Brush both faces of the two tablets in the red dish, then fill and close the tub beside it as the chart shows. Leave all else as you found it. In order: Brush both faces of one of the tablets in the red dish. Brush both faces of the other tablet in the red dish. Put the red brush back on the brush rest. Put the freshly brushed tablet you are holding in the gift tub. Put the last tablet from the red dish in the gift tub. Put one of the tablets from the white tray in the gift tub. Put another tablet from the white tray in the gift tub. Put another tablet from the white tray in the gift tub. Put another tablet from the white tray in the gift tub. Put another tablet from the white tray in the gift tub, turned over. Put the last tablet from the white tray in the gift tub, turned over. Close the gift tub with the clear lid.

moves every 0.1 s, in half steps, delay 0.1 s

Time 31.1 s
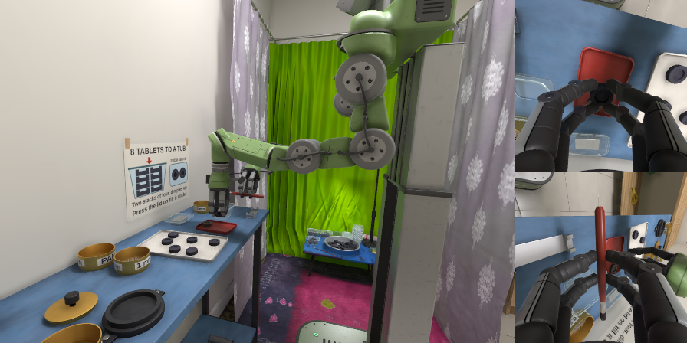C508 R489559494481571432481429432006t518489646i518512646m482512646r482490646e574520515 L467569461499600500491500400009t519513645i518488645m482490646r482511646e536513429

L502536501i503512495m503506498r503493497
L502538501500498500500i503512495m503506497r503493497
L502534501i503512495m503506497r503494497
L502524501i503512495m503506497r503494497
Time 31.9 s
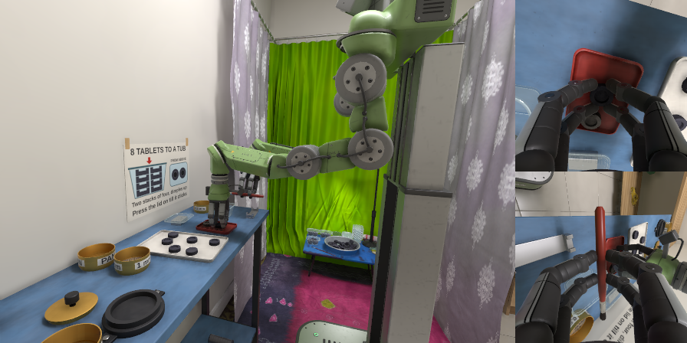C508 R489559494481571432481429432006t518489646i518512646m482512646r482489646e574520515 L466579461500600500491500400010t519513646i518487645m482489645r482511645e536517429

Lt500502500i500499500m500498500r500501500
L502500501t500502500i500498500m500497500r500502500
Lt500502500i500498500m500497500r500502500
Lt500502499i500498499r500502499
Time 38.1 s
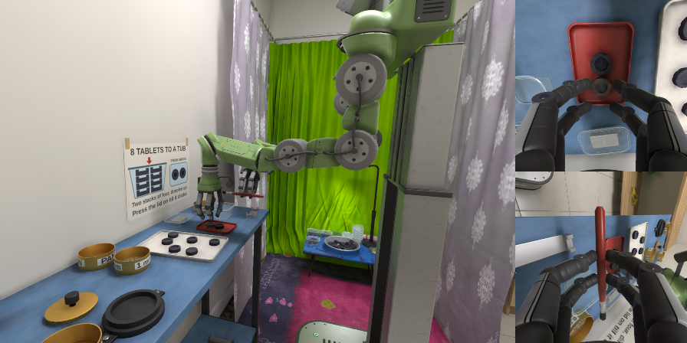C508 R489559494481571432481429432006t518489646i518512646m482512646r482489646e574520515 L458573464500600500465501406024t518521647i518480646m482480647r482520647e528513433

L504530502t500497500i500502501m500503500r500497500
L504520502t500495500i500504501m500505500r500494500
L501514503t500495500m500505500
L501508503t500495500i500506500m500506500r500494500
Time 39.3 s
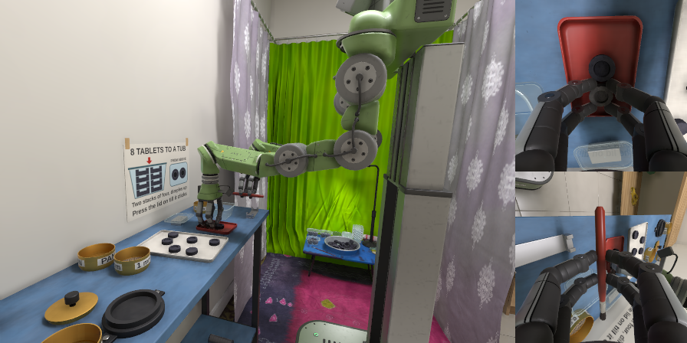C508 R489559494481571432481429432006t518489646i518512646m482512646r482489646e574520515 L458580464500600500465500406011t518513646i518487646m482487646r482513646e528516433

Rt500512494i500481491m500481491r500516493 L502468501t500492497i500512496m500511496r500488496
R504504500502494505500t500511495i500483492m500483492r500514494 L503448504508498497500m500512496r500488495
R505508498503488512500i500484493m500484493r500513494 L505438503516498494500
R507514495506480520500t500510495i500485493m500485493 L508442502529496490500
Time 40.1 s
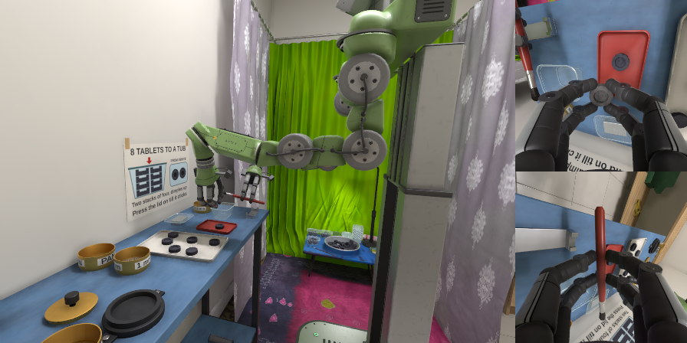C508 R490563491481571432514433427007t518489646i518512646m482512646r482488646e576523514 L460560465511592537471538412009t519513646i518487646m482488646r482512646e528509426

R495508464506484516500 L511458505551494482500
R490502455503492508500r500512495 L509470504540496486500
R489498450 L507480503527498491500
R491498458 L505492503513498495500
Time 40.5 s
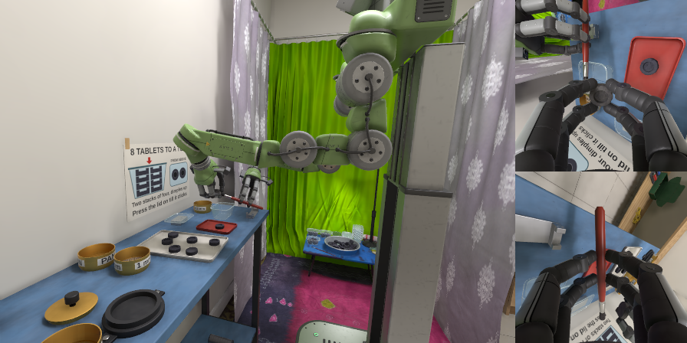C508 R488565482481571432529438427007t518489646i518512646m482512646r482488646e577526513 L462551467518574565480568429009t519513646i518487646m482488646r482512646e528507420

R495498473
R499500488
R501500498
hold
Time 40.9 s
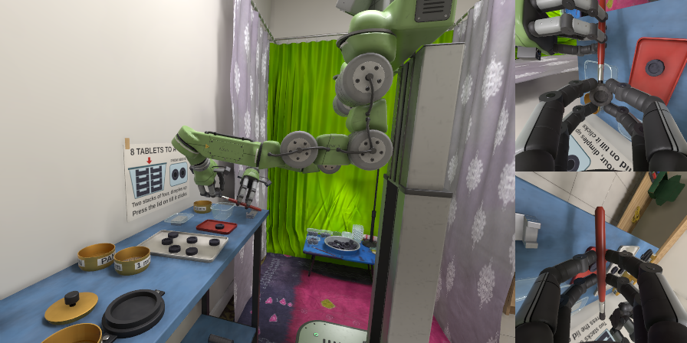C508 R487564477481571432528438427007t518489646i518512646m482512646r482488646e576526512 L462550467519571568481571432009t519513646i518487646m482488646r482512646e528507419

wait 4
L504502502
Ri500487495m500488495
hold
hold
R496492494t500514494i500481491m500481492r500518492
R491486487t500516492i500477488m500477489r500522489
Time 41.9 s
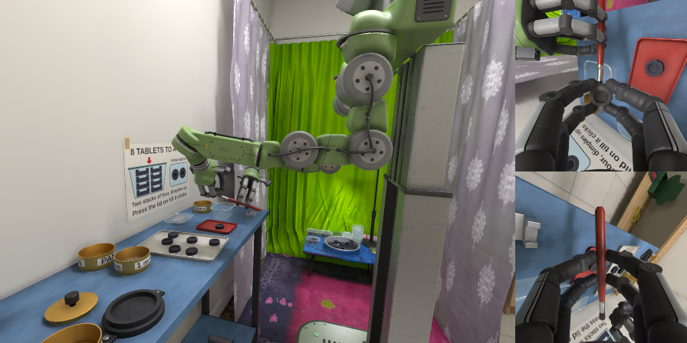C508 R487564477481571432528438427007t518489646i518512646m482512646r482488646e576526512 L462550467519571568481570431009t519513646i518487646m482488646r482512646e528507419

R492484485t500517492i500476488
R498486486m500477488r500523489
R510492489
R520498492499500502500
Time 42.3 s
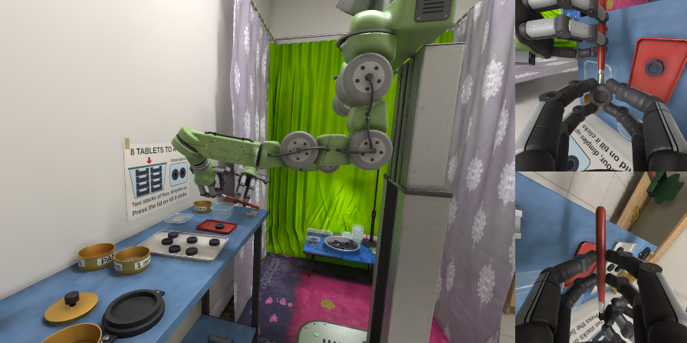C508 R485561473481571432528438427006t518489646i518512646m482511646r482488646e574525511 L462550467519571568481570431009t519513646i518487646m482488646r482512646e528507419

R526502492 L505502503
R525502494 Li501511495m501511495r501489495
R505500503
R487498509m500479489r500524488 Li501511495m501511495r501489496
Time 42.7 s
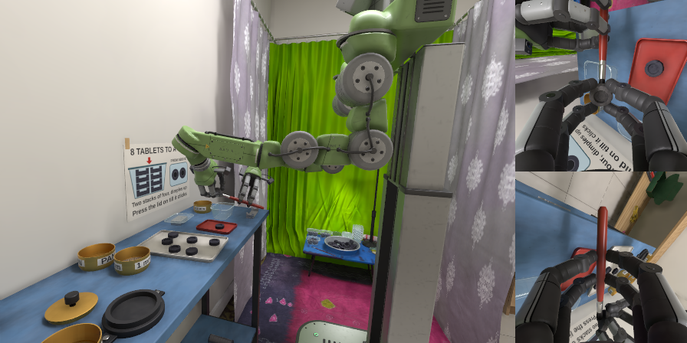C508 R489561471481571432528438427006t519490646i518512646m482510646r482488647e579525511 L463550467519571568481570431009t519513646i518487646m482488646r482511646e529507419

R478496514 Li501511496m501510496r501489496
R482496514 Li501511496m501510496r501489496
R499496506 Li501511496m501510496r501489495
R519498498 Li501511496m501510496r501489496
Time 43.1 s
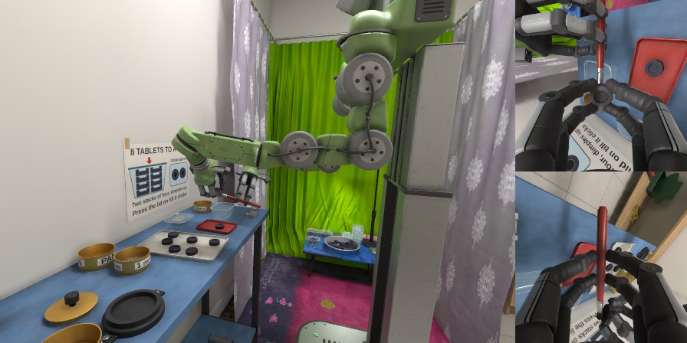C508 R486560473481571432528437427006t519490646i518512646m482510646r482488647e575525511 L462550467519571568481570431009t519513646i518488646m482488646r482512646e529507419

R527500495 Li501511496m501510496r501489496
R525502494 Li501511496m501510496r501489496
R505502498 Li501511496m501510496r501489496
R485504504 Li501511496m501510496r501489495
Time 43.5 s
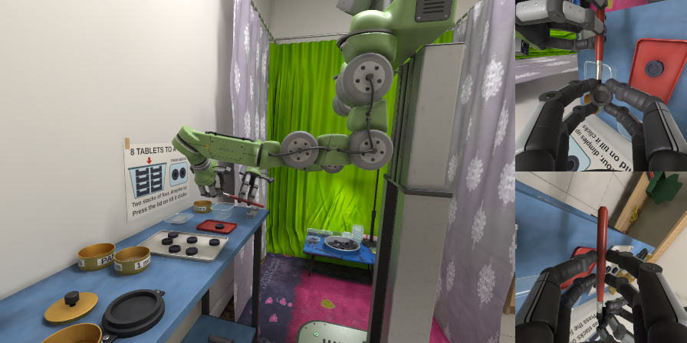C508 R490560472481571432528437427006t519490646i518512646m482510646r482488647e579525511 L463550467519571568481570431009t519513646i518488646m482488646r482512646e529507419

R475506506 Li502511496m502510496r502489495
R479506503 Li502511496m502510496r502489495
R499502502 Lt499492497i502511496m502510496r502489496
R519498498 Li502511496m502510496r502489496
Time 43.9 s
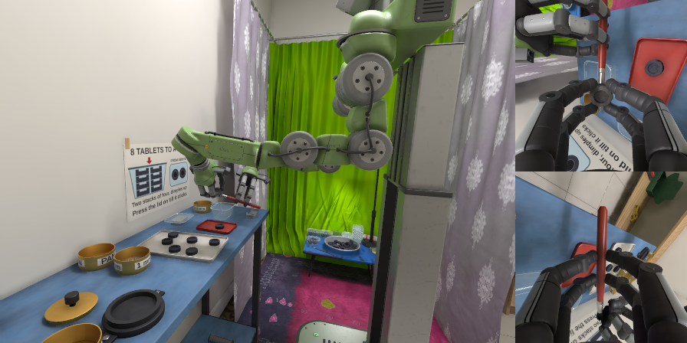C508 R485561472481571432528437427006t519490646i518512646m482510646r482488647e575525511 L462550467519571568482570431009t519513646i518488646m482488646r482512646e529507419

R528498498 Li502511496m502510496r502489496
R528500498 Li502511496m502510496r502489496
R523504502 Li502511496m502510496r502489496
R522510506 Li502511496m502510496r502489496
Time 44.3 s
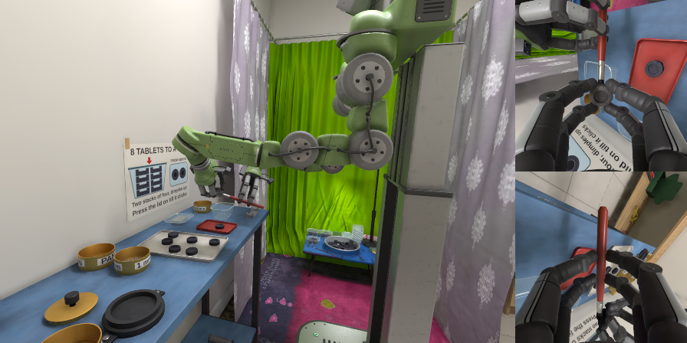C508 R490560472481571432528438427006t519490646i518512646m482510646r482488647e579525511 L463550467519571568481570431009t518513646i518487646m482488646r482512646e529507419

R530514508500498500500m500479490r500525487 Li502511496m502510496r502489496
R538518509 Li502511496m502510496r502489496
R534514508 Li502511495m502510495r502489495
R527510504 Li502511495m502510495r502489495
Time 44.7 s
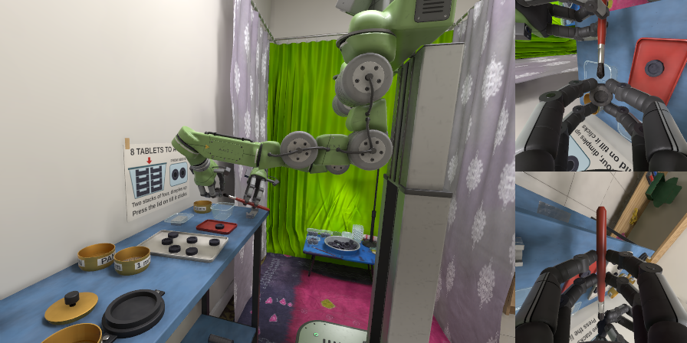C508 R495563473481571432529438427006t518490646i518512646m482511646r482489646e585526510 L462550467519571568481570431009t518513646i518487646m482488646r482512646e529507419

Li502511495m502510495r502489495
Li502511496m502510496r502489496
R501502503 Li502511496m502510497r502490496
Li502511496m502510497r502490496
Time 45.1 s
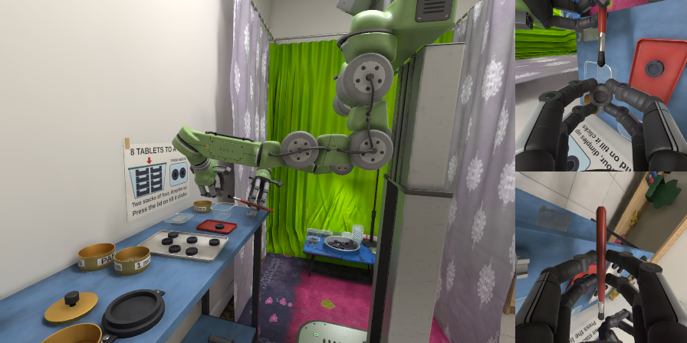C508 R499564473481571432529438427006t518490646i518512646m482511646r482489646e588526510 L463550467519571568481570431009t518513646i518488646m482488645r482511646e529507419

R504500502 Li502511496m502511496r502489496
R503492495498506495500 Li502512496m502511496r502489496
R499482484495514487500 Li502512495m502511495r502489495
R494468471493524477500 Li502512495m502511495r502489495
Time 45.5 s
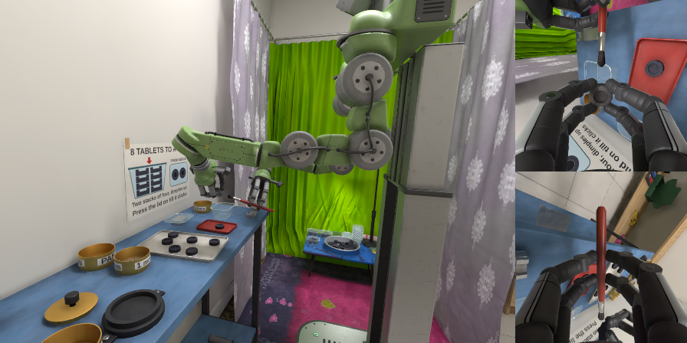C508 R499563472481571432526437427006t518490646i518512646m482511646r482489646e588526510 L462550467519571568481570431009t518512646i518487646m482488646r482511646e529507419

R493456459491532467500 Li502512495m502511495r502489495
R492450452489538463500 Li502511495m502511496r502490496
R492450452489538463500 Li502511495m502510496r502490496
R491448454489538463500e469484492 Li502511496m502510496r502490496
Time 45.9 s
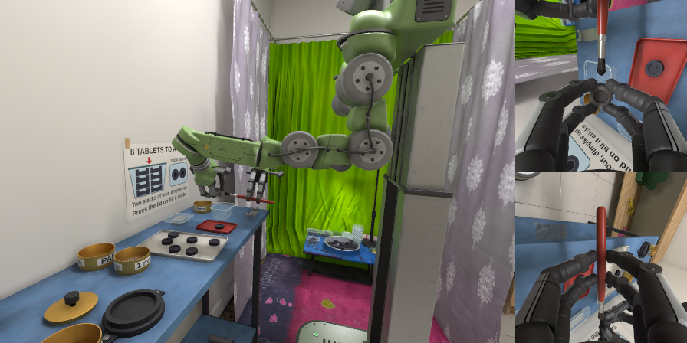C508 R497554464481571432495430429006t518490646i518512646m482511646r482489646e586522509 L462550467519571568481570431009t518512646i518488646m482488646r482511646e529507419

R490448455489538463500e463492489 Li502511496m502511496r502490496
R486454460490536466500e459494489 Li502511496m502511496r502490496
R479464470490530471500 Li502512496m502511496r502490496
R469480492493518481500 Li502512495m502511495r502490495
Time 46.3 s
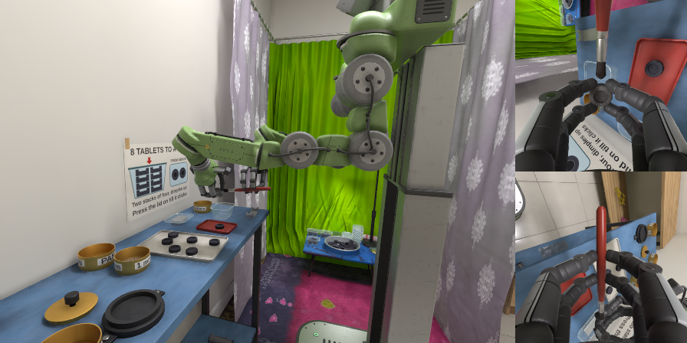C508 R494543453481571432457432440006t518490646i518512646m482511646r482489646e581519508 L463550467519571568481570431009t518512646i518487646m482488646r482511646e529508419

R459494511497508492500 Li502512495m502511496r502490496
R461506521 Li502512495m502511496r502490496
R469512523 Li502511495m502510496r502489496
R482512520 Li502511496m502510496r502489496
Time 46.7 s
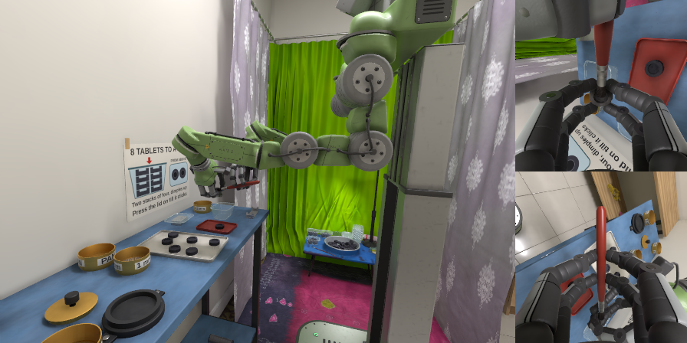C508 R485541453482571432446435446006t518490646i518512646m482511646r482489646e572517507 L462550467519571568481570431009t518512646i518488646m482488646r482511646e529508419

R493508514 Li502511496m502510496r502489496
R505506507 Li502511495m502510495r502489495
R513504500t500516492m500477488r500522488 Li502511495m502511495r502489495
R520504496 Li502512495m502510495r502489495
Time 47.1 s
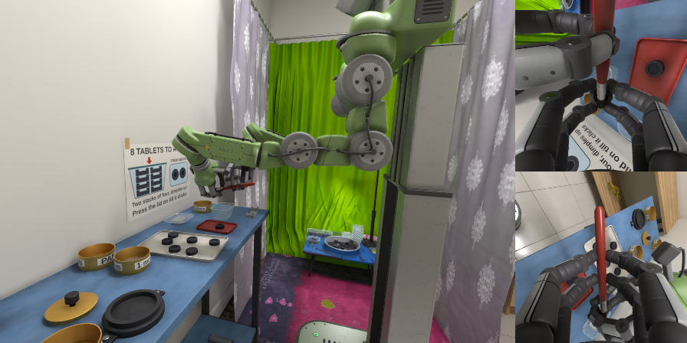C508 R483543456482571432447434446006t518489646i518512646m482512647r482490646e570517508 L463550467519571568481570431009t518512646i518487646m482488646r482512646e529508419

R519504498 Li502511495m502510496r502490496
R505500503 Li502511495m502510496r502490496
R493500505 Li502511495m502510496r502490495
R487500509 Li502511495m502510496r502490495
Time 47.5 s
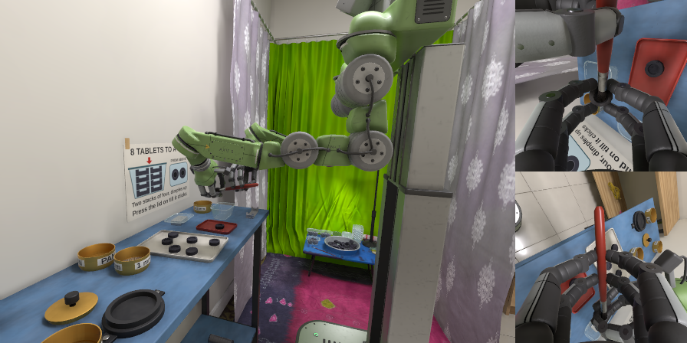C508 R485543455481571432447434446006t518489646i518512646m482512646r482490646e572518508 L463550467519571568481570431009t518512646i518488646m482488646r482511646e529508419

R489500510 Li502511495m502510496r502490495
R502500505 Li502511495m502510496r502490496
R515500501 Li503511495m503510496r502490496
R521500499 Li503511495m503510496r503490496
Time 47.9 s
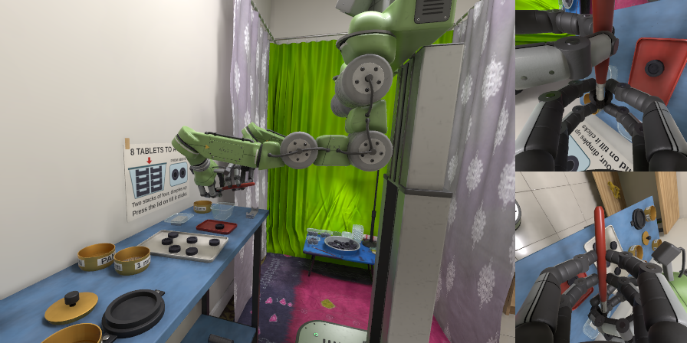C508 R482543456482571432447435446006t518489646i518512646m482512646r482490646e570517508 L462551467519571568481570431009t518512646i518487646m482488646r482512645e529508419

R518500500 Li503511496m503510496r503490496
R505500503 Li503511496m503510496r503490496
R492502507 Li503511496m503510496r503490496
R487502509m500476488r500521489 Li503511495m503510496r503490496
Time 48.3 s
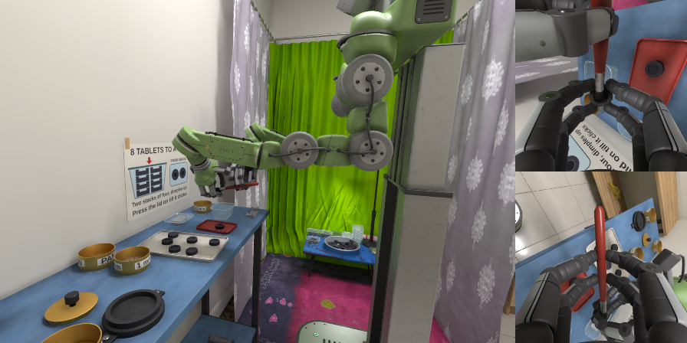C508 R485542455481571432447434446006t518490646i518512646m482512646r482490646e572517508 L463550467519571568481570431009t518512646i518487646m482488646r482512645e529508419

R488502507 Li503511495m503510496r503490496
R501502503 Lt499492496i503511495m503510496r503490496
R514504498 Li503511496m503510496r503490496
R520504494 Li503511496m503510496r503490496
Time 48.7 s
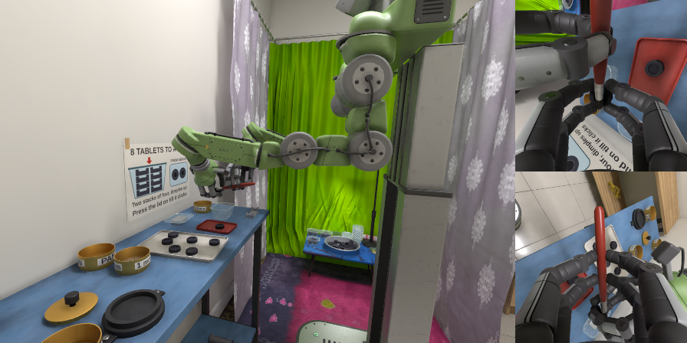C508 R482543456482571432447435446006t518489646i518512646m482512646r482490646e570517508 L462551467519571568481570431009t518512646i518487646m482488646r482512646e529508419

R518504495 Li503511496m503510496r503490496
R504502500 Li503511496m503510496r503490496
R492502507 Li503511496m503510496r503490496
R486502511 Li503511495m503510496r503490496
